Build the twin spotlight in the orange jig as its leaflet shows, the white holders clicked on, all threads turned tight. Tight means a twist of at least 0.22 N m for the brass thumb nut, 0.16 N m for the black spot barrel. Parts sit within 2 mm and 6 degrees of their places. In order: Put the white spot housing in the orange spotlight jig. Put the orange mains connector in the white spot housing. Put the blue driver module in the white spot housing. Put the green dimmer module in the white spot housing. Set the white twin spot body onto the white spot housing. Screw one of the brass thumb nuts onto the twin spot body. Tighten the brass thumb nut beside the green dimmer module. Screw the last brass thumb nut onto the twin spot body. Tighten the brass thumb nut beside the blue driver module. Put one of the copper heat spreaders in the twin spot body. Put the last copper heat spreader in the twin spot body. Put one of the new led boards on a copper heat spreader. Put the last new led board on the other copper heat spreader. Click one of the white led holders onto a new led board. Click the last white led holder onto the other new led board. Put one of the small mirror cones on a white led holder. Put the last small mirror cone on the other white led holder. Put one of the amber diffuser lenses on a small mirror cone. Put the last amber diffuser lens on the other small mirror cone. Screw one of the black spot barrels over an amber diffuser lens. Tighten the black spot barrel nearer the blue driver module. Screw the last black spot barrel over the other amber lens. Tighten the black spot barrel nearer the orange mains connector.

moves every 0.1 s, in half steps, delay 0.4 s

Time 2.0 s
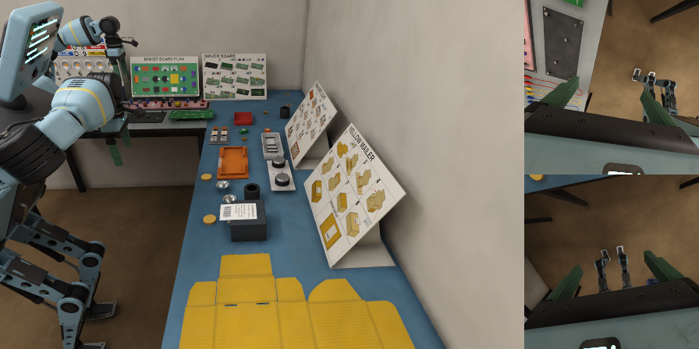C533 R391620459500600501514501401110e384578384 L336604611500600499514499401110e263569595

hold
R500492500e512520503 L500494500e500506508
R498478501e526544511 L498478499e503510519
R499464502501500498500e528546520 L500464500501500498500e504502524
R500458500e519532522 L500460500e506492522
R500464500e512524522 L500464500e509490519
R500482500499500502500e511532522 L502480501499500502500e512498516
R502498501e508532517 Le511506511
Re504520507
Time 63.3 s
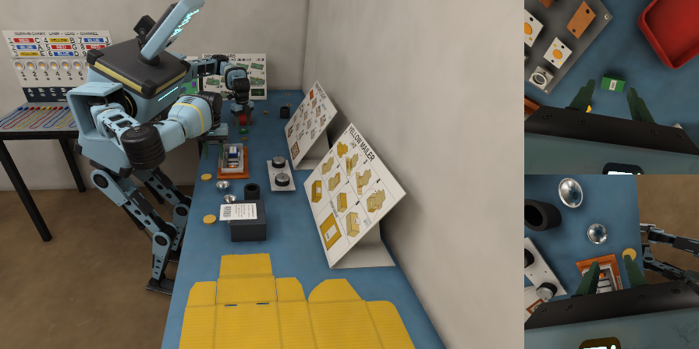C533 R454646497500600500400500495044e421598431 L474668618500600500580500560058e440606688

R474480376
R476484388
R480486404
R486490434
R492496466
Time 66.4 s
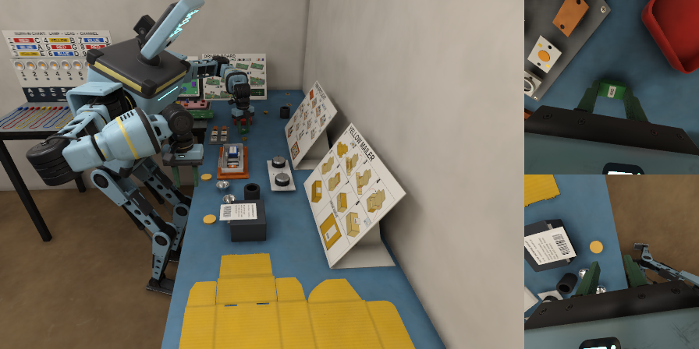C533 R442638444500600500400500495044e374599412 L475675619500600500580500560043e440608687

R500500500 L492442390500522502500e584478420
L490468378500524500500
L488486372500526500500
L488496372500526500500
L490498370498524500500e560496376
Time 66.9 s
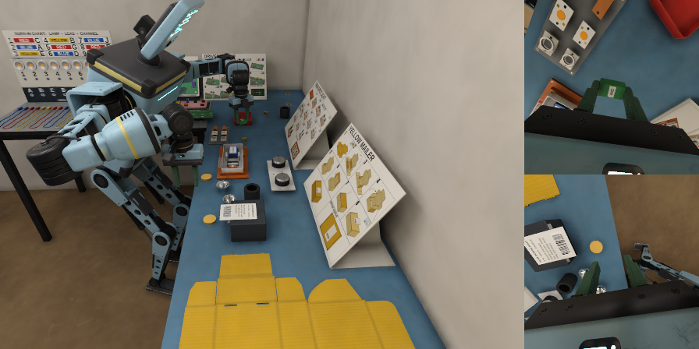C533 R442638444500600500400500495044e374599412 L473655603500600499586501551043e450604680

L490498368498526500500e548494374
L488498370498526500500e534496374
L488508372498526498500
L490526380498524498500
L492546404498520500500
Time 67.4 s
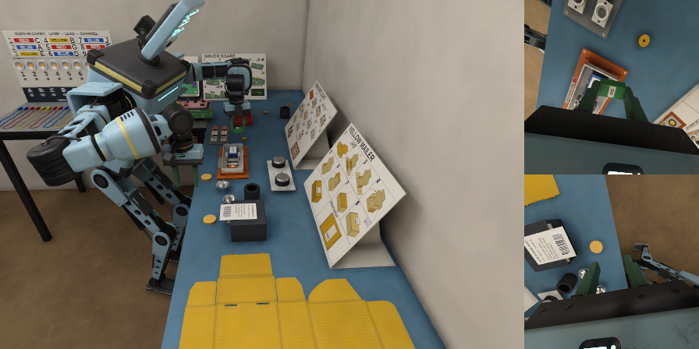C533 R442638444500600500400500495044e374599412 L470652568499600500595501530043e471602649

L496558432500514500500
L498550466
L500532490498502498500
L502516500
hold
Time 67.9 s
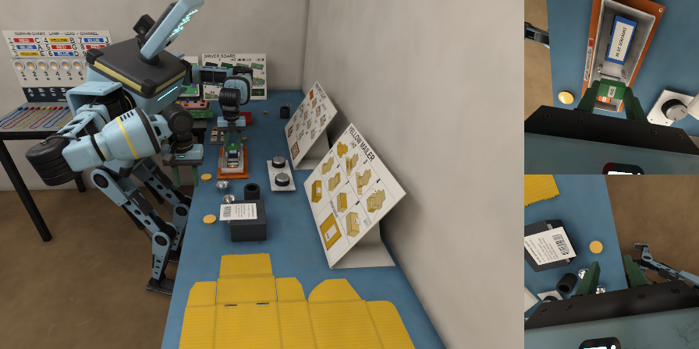C533 R442638444500600500400500495044e374598412 L467658538499600500600501508043e476604617

hold
hold
hold
hold
hold
L500514498
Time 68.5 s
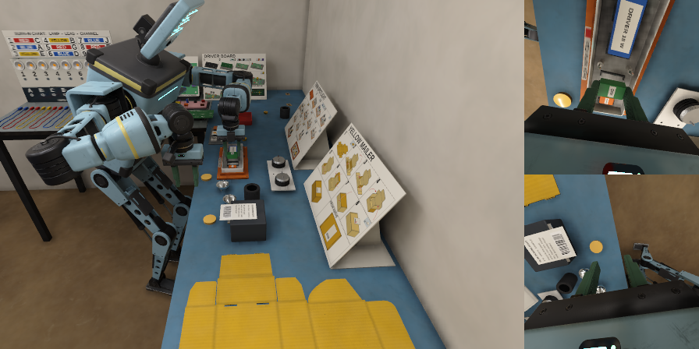C533 R442638444500600500400500495044e374598412 L467664535499600499600501507043e476608612

L500528496
L500528496
L498518498500500502500
L500512500
L500510500
L500510500
L500510500
L500510500
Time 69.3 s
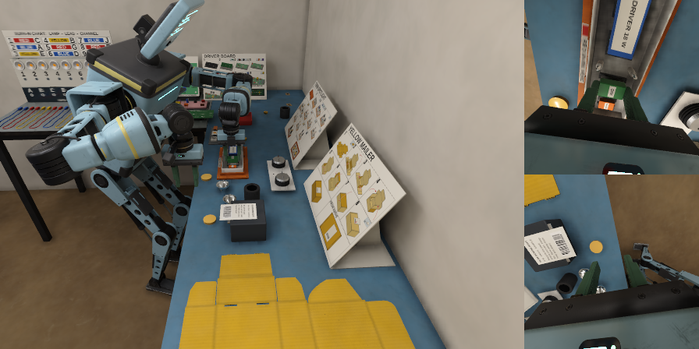C533 R442638444500600500400500495044e374598412 L467669534499600499600501507043e475611612

L500508500
L500506500
hold
hold
L500500500500502500510
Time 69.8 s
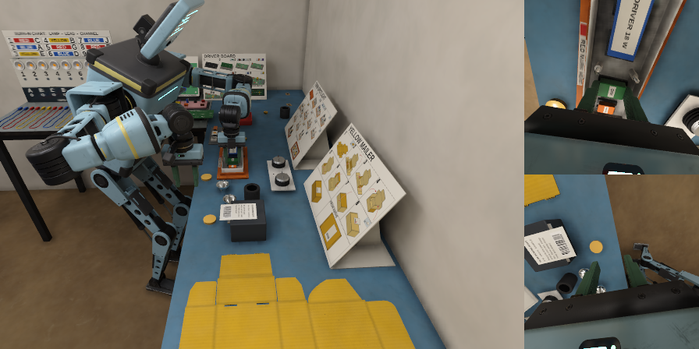C533 R442638444500600500400500495044e374598412 L467672534499600499600501507043e475613612

L500500500500502500507
L500500500500500500500
hold
hold
hold
R516504514500500500540 L500478500
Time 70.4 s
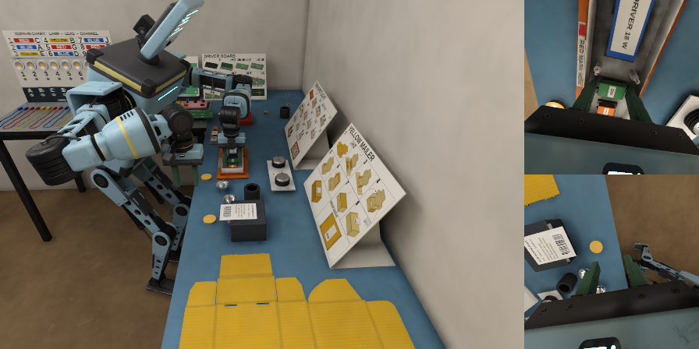C533 R442638444500600500400500495044e374598412 L467672534499600499600501506052e475613612

R534508532500500500540 L500452502500498500500
R556512550500500500540 L504432516500490500500
R574518566500500500540e596496520 L510424536500480500500
R584520576500500500529 L518438570500462500500e504462568
R586518580 L524458600500446500487
R586518580 L528476616500438500500
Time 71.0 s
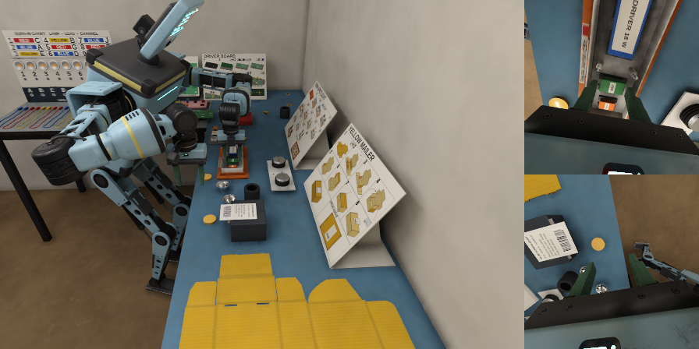C533 R446639447500600500400500495067e379598413 L467667534499600499600501507050e475611612

R584522580500498500500 L528492620502436500500
R586520580 L528498622500434500500
R586520578 L528500620500436500500
R586520578 L528500620500436502500
R586522578 L528500622500434502500e444494606
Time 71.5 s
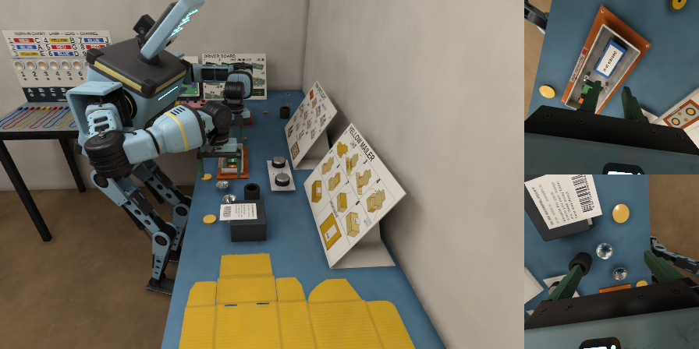C533 R468643467500600500400500495110e406598422 L472653555500600499590501544037e475603632

R586520578 L528500622502434500500e438490600
R586520578 L528500620502436500500
R586520578 L528500618500436500500
R584526574 L528502620500436500500
R572524566 L528500620500436500500
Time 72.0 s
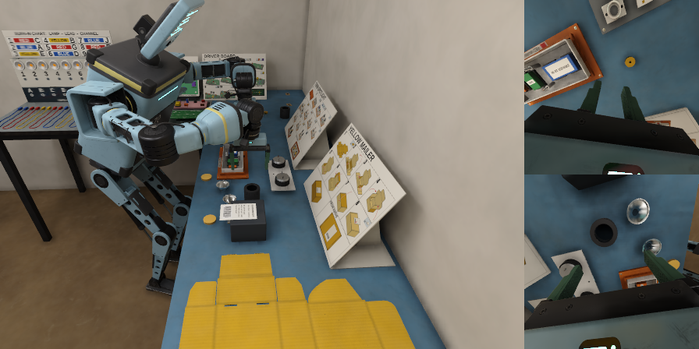C533 R491649488499600500400499494110e431601441 L480653588500600499548501588037e463603664

R558520552 L530500620500436500500
R540514532 L528500620502434500500
R522508516 L528500620502434500500
R510504504 L528498618500436500500
L528500620500436500500
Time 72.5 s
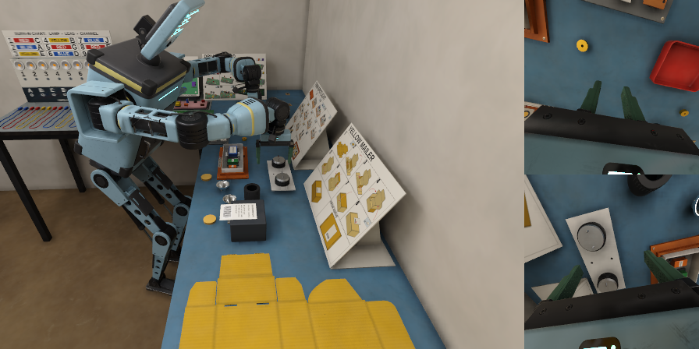C533 R513655509499600500400499494110e447603470 L488653620500600499488501599037e444603685

L528502620502436500500
L528508620502436498500
L526532610502440498500
L522556600500446500500
R500500500 L518566580500456500500
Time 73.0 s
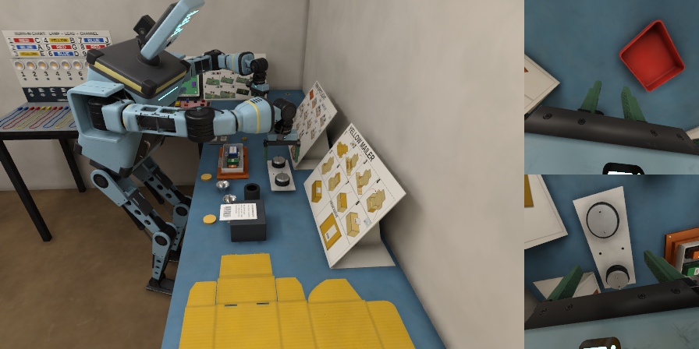C533 R519657513500600500400500494110e450604480 L496653653500600499433500574037e430602694

L516562560502468498500e508504498
L510546536502480498500
L506524518500490500500
L500510508500496500500
hold
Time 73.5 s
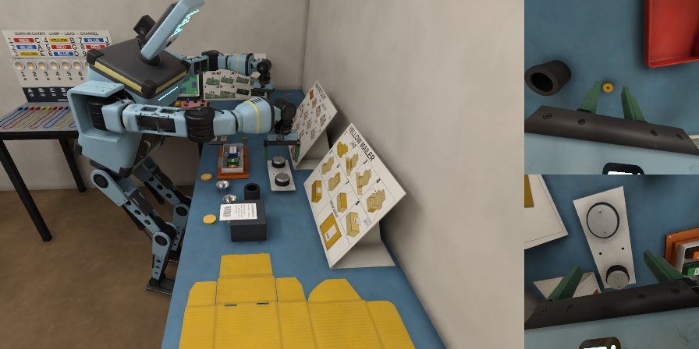C533 R519657513500600500400500494110e450604480 L502663681500600499404500529037e426604695

L500500500
hold
hold
hold
hold
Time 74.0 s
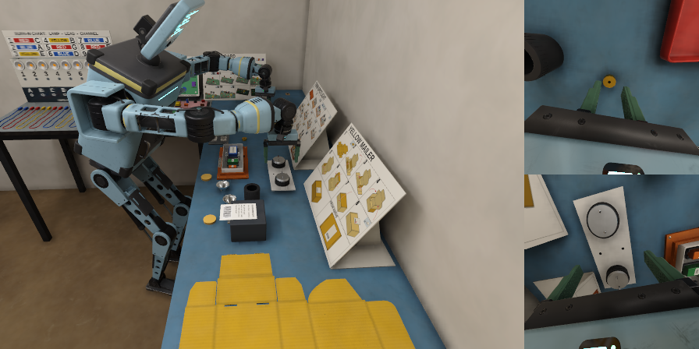C533 R519657513500600500400500494110e450604480 L504670686500600500402500519037e427604695

R502516502
R502534502500500498500
R500544502
R500546500
R500546500
R500542500
R500530500
R500518500
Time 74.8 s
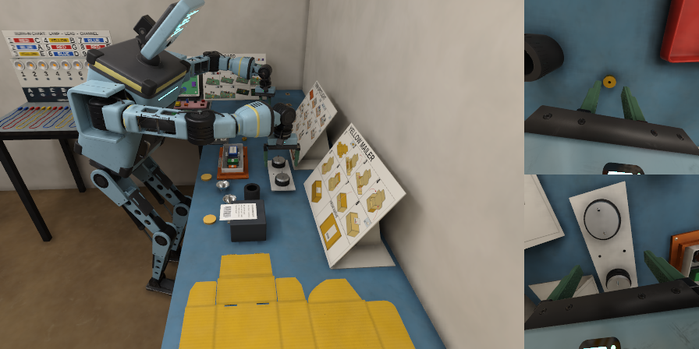C533 R519663514500600500400500494110e450607480 L504670686500600500402500519037e427604695

hold
hold
R500500500500500500460
R500500500500500500460
R500500500500500500460
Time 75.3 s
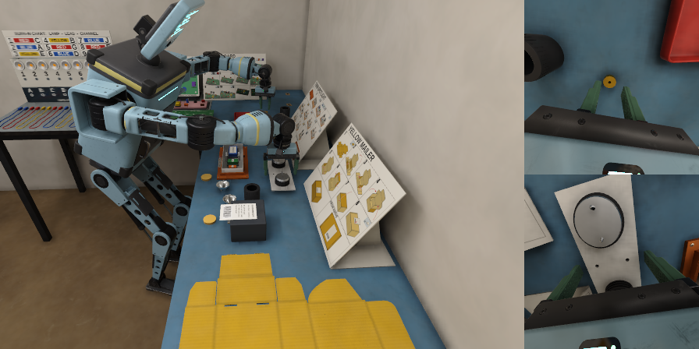C533 R519672514501600500400501494110e449611481 L504670686500600500402501519037e427604695

R500500500500500500460
R500500500500500500490
R500500500500500500490
R500500500500500500490
hold
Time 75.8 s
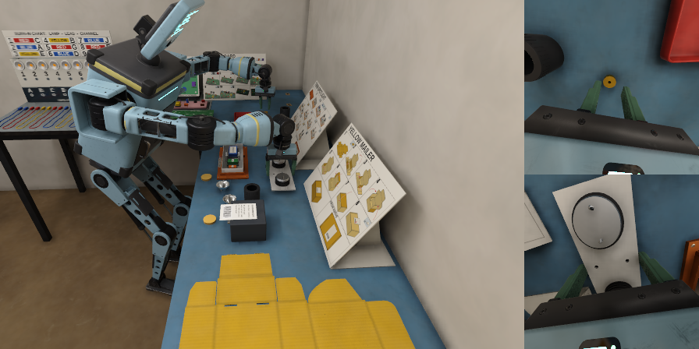C533 R519673514500600500400500494092e449612482 L504670686501600500402501519037e427604695

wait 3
R498478502
R492454506
R472426520
R450414534
R432418544
R420436552
R408462562e494480476
R402484566e496490486
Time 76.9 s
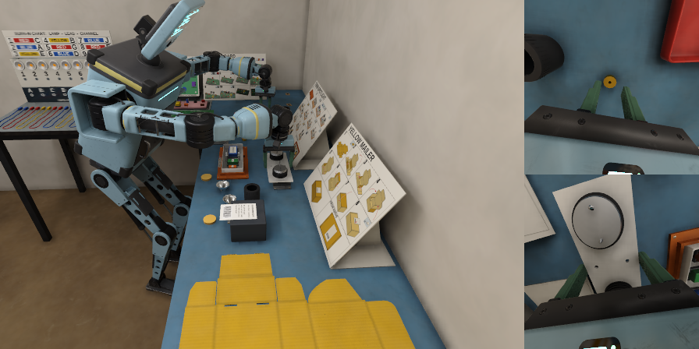C533 R515662517501600500400501494092e449607478 L504670686500600500402500519037e427604695

R400506566e500504498
R406518564e500512502
R420530554e502518508
R440532540
R464530524
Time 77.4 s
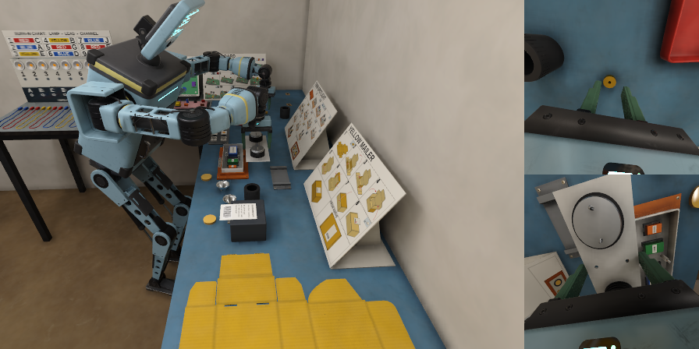C533 R492651532501600500400501494092e447601470 L504670686501600500402501519037e427604695

R486522510
R496510502
hold
L500500500
hold
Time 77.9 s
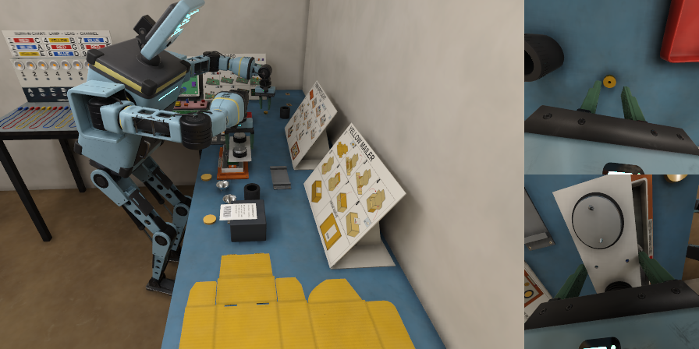C533 R476659543500600500400500494092e448605472 L504670686500600500402500519037e427604695

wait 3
R480502500
R462506500500500502500
R462506500
R474502498
R488504500
R496506500
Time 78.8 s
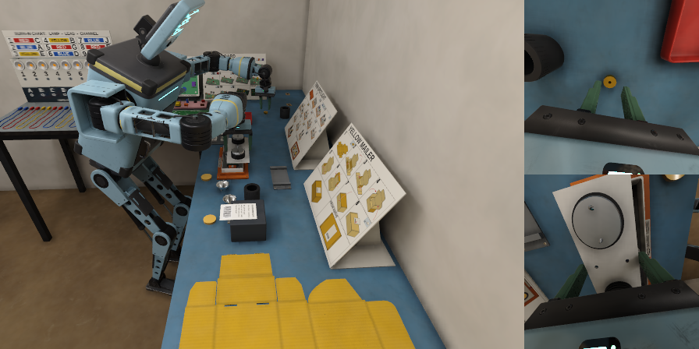C533 R473661543500600500400500494092e447606471 L504670686500600500402500519037e427604695

R500508500
R500506500
hold
hold
hold
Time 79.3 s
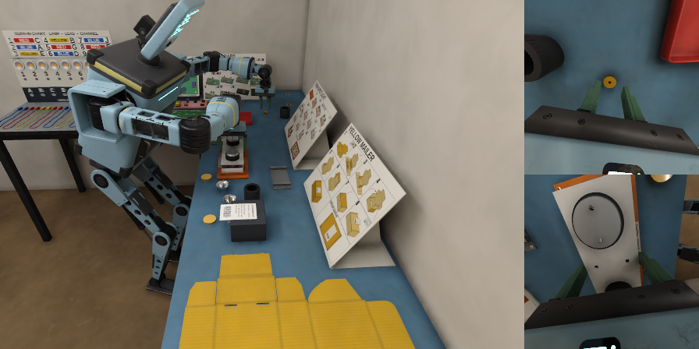C533 R468663543499600500400499494092e447608469 L504670686500600500402500519037e427604695

R498508500
R498516500
R498514500
R500506500
R500502500
hold
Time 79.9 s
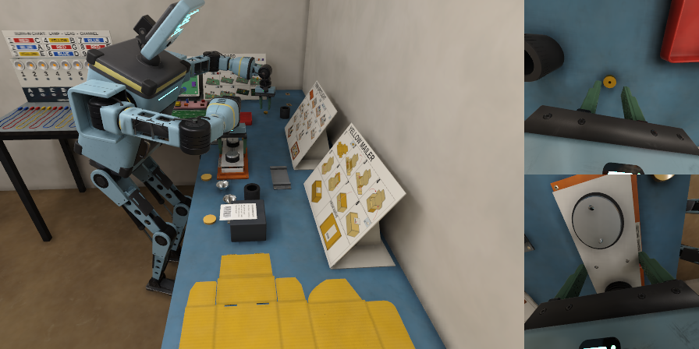C533 R468665543499600500400499494092e447609469 L504670686500600500402501519037e427604695

R500498500
hold
R500500500500500500510
hold
hold
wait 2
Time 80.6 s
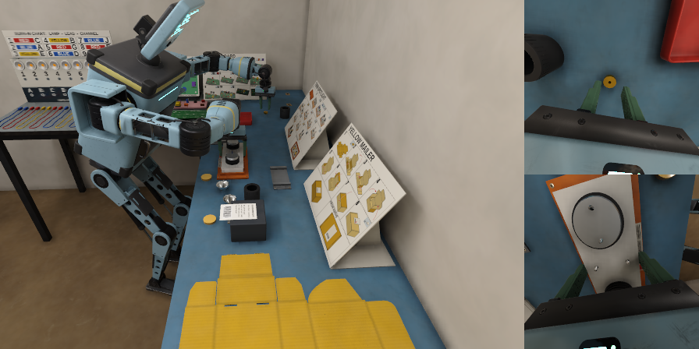C533 R468667543499600500400499494092e446610469 L504670686500600500402501519037e427604695

hold
R500478500 L504518496
R500452500 L508536494
R500430496 L506536494
R498424488 L502524498
R490440462
R482466432 L498502500500500500463
R476482402
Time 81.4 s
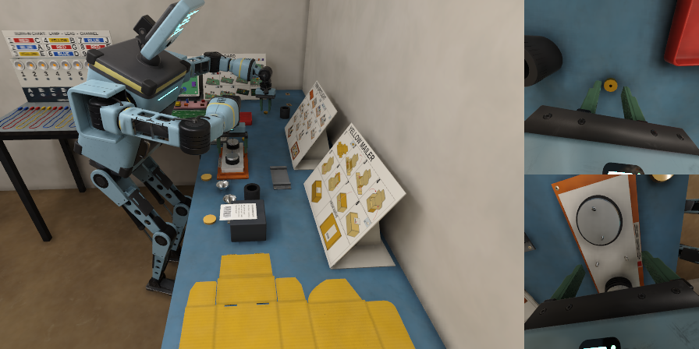C533 R468662543499600500400499494102e447608469 L505674686500600500402500519037e429605694

R472484386
R470484380e432488398
R468484380e422488400
R468486380e414492408
R470486380
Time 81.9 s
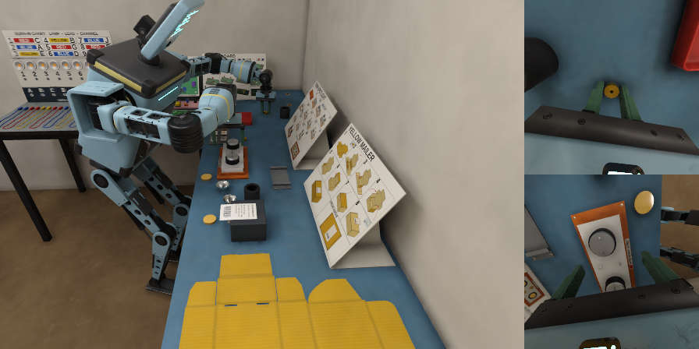C533 R465649529500600500400500494102e441601456 L505677685500600500402500519024e429606694

R470484380
R470486382
R470484382
R470484382
R468484380
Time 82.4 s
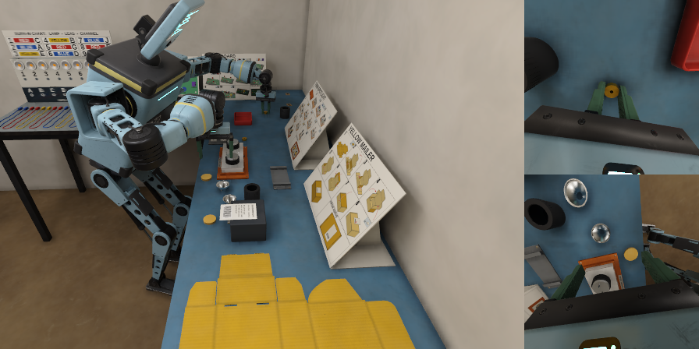C533 R456644496500600500400500494102e419599430 L505677685500600500402501519024e429605694

R470486384
R474488396
R478490412
R486492442
R492496468
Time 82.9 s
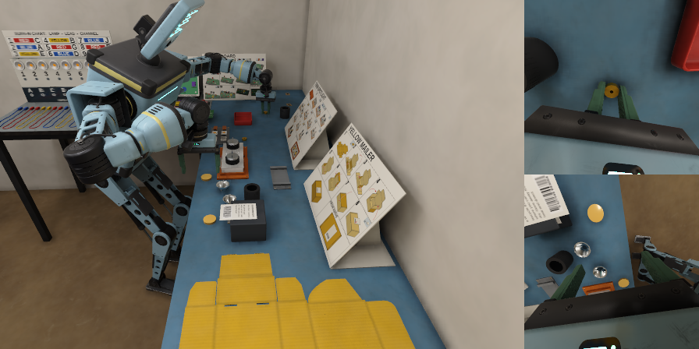C533 R448640464500600500400500494102e390600415 L505677685500600500402500519024e429605694

R496498488
hold
hold
R502500500
L500496500
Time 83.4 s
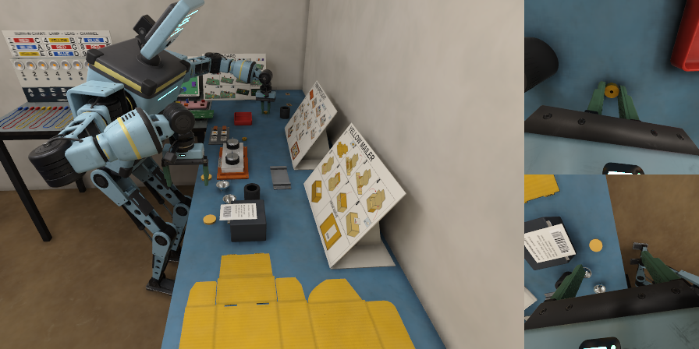C533 R442638444500600500400500494102e375599412 L505677685500600500402500519024e429605694

L500478496
L500454490
L496426468500502500500
L490412442
L486416418500504500500
L484432404500506500500
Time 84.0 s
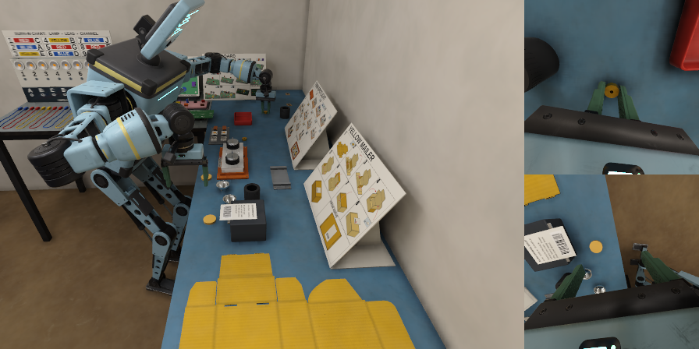C533 R442638444500600500400500494102e375599412 L505675685500600500402500519024e429605694

L482458390500506502500
L480478380498506502500e530494486
Re498494500 L480488376498506500500e538494480
L480486376500506500500e546494474
L478488376500508500500
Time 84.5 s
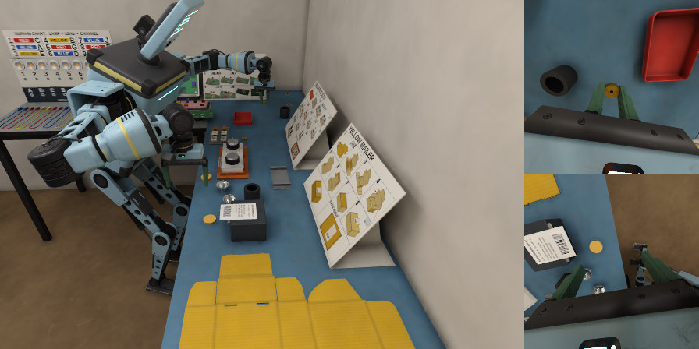C533 R442638444500600500400500494102e375599412 L502655669501600500403501522024e428602695

L480488378498508500500
L480488378498506500500
L478488376498506502500
L478488378500506502500
L480488378500508500500e566492430
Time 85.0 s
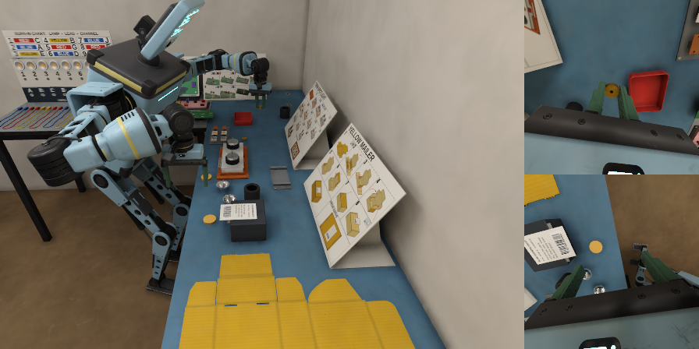C533 R442638444500600500400500494102e375599412 L496650636501600501404501528023e439601688

L480488378498508500500e564486420
L480488378498506500500
L480488380500506500500
L480488382500506500500
L480490392498506500500
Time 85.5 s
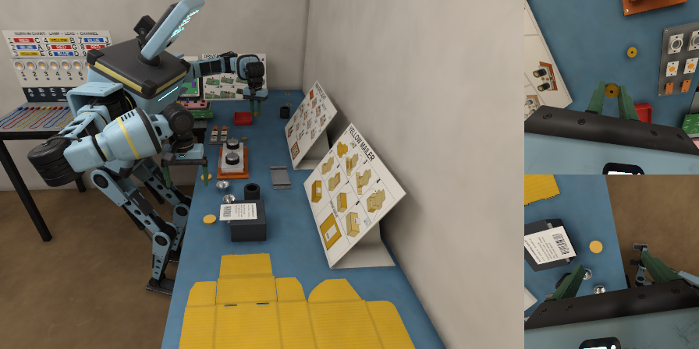C533 R442638444500600500400500494102e375599412 L490647603500600501406500534023e457600672

L484490412
L490492442498504498500
L494496470
L498500488
hold
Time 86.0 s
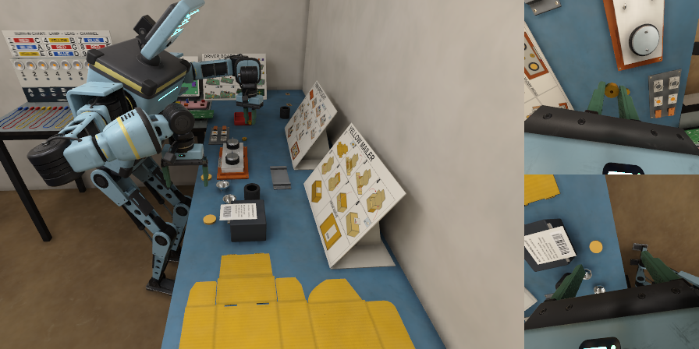C533 R442638444500600500400500494102e375599412 L484644571500600501408500540023e472598647

hold
hold
B500499501
B500495504
B500489508
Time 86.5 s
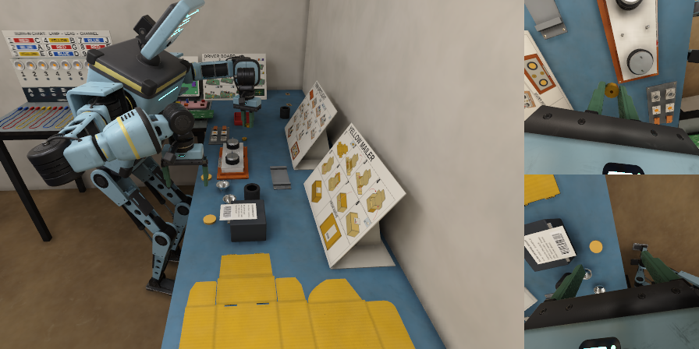C533 R442638444500600500400500494102e374599412 L483643563501600500409501541023e474598639

B500484512
B499479516
B499474519
B500470522
B500468525
B500466527
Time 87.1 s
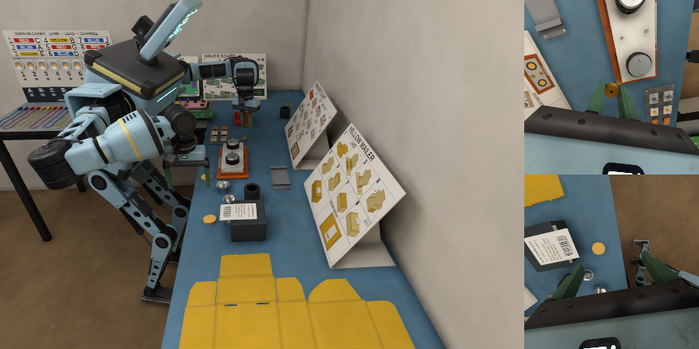C533 R445638441500600500400500491102e377599409 L482643561501600500408501539023e471598638

B500464527
B499464528
B499464528
B500465526
B500467525
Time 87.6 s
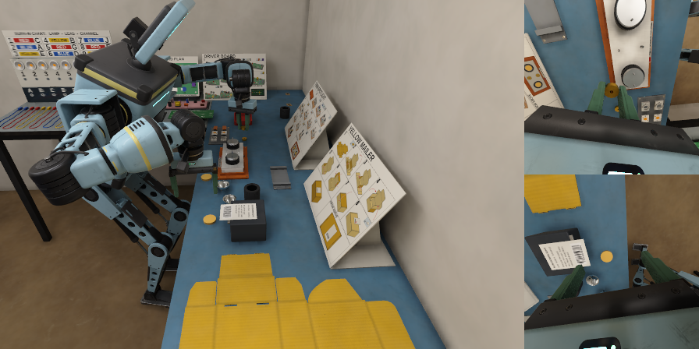C533 R452638432500600500402500482102e387599394 L478643555501600500405501530023e461598631

B500471523
B500474520
B500479516
B499483513
B499488509
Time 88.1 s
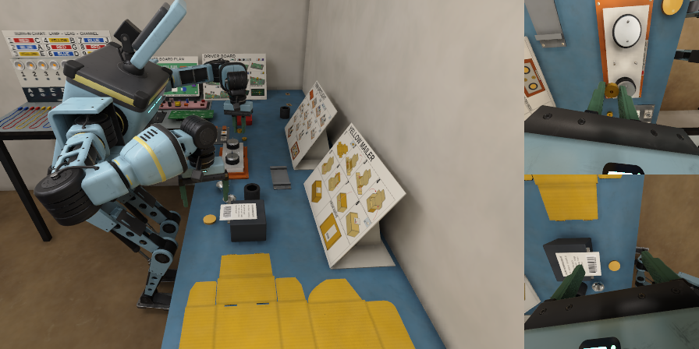C533 R461638423500600500404500472102e400599379 L475643548501600500402501520023e450598621

B500494505
hold
hold
hold
hold
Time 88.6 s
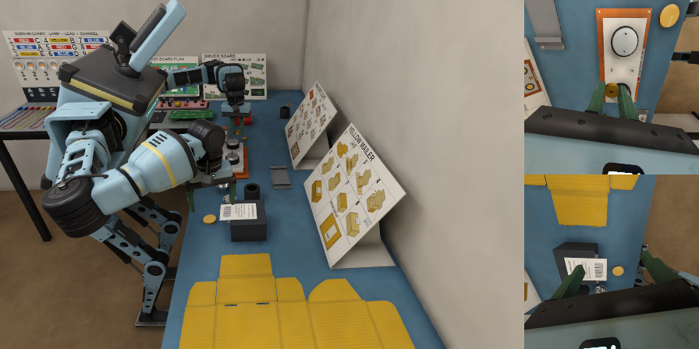C533 R465638418500600500405500468102e408599370 L473643544501600500401501516023e444598615

hold
hold
hold
L499522496
L498548491499502502500
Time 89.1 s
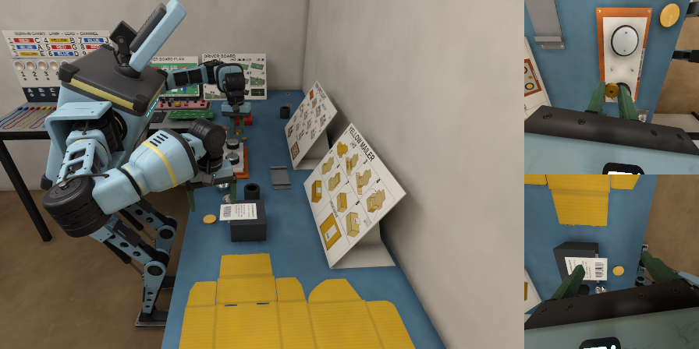C533 R466638419500600500405500467102e409599370 L473643544501600500401501515023e444598616

L499568489
L500574492
L499558496
L498532499500500500500
L500512500
hold
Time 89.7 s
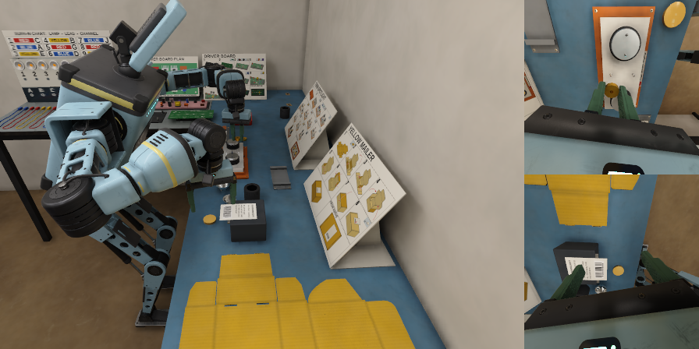C533 R466638419500600500405500467102e409599370 L473652543500600500401500516023e444602615

L500500500
hold
hold
hold
hold
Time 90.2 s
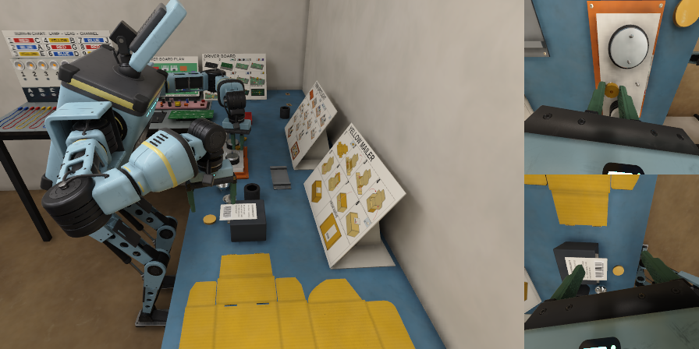C533 R466638419500600500405500467102e409599370 L473660542500600500401500516023e444607614

L503506503499500502500
L505514505
L503514505
L501512502
L500512500
L501512498
L500512500
L500510500
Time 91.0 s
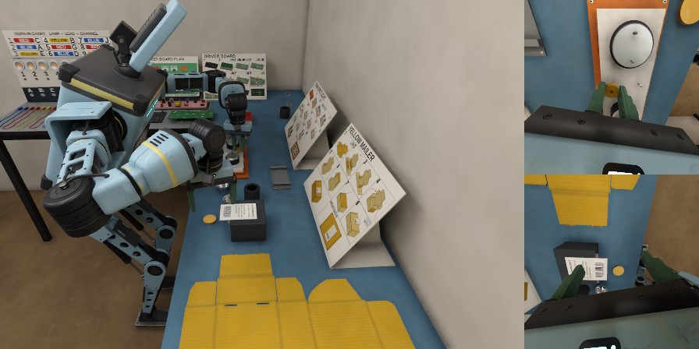C533 R466638419500600500405500467102e409599370 L473663543499600499401499516023e444608615

L500506500
hold
hold
L500502500502548501500
L500502500502596501500
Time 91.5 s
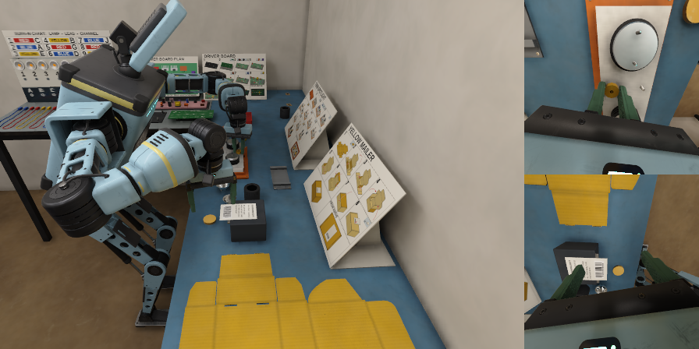C533 R466638419500600500405500467102e409599370 L473665543499600499401499516023e444610614

L500502500500612500500e502488499
L500502500499612502500
L500502500500614500500
L500502500500614500500
L500502500500616500500
L500502500500616500500
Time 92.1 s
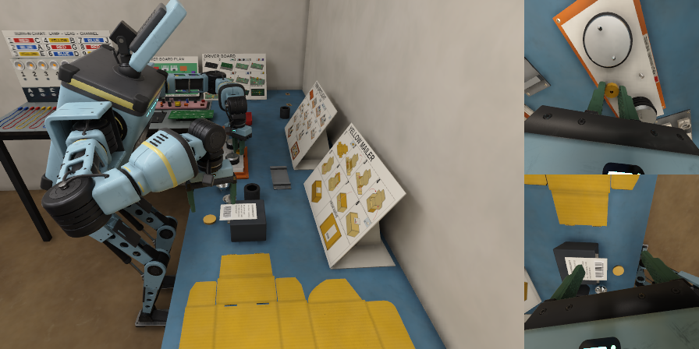C533 R466638419500600500405500467102e409599370 L473665543499600500425499566023e444609614

L502502501500614500500
L502502501500614500500e500490500
L502502501500614500500
L502502501500614500500
L500502500500612500500
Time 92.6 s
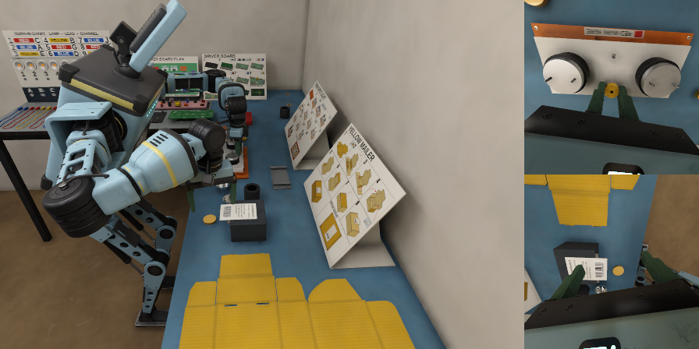C533 R466638419500600500405500467102e409599370 L473666543500600500521500598023e444608614

L500502500500612500500
L500502500500614500500
L500502500500614500500e503492497
L500502500500614500500
L501502498500614500500
